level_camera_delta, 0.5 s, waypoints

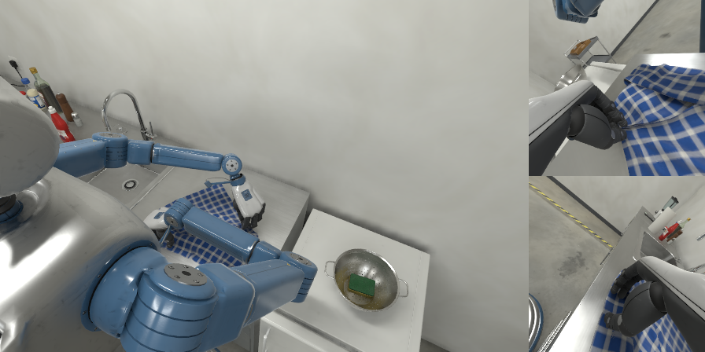R -381 1067 646, 0 100 1, -89 -1 45, 45, tips 21 34 176, 33 100 178, 9 100 178, -14 58 94, -30 56 85. L -45 1051 725, 0 100 -1, -60 1 80, 0, tips 21 -51 178, 34 -71 178, 9 -71 179, -14 -57 94, -30 -55 85. Camera 1149, 2 72 69, 100 -3 0

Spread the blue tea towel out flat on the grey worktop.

R499500500500500500501t499499500i500500500r500500499l500500500 L494463532499491500500t504461484i494517493m497517490r500500492l501499493
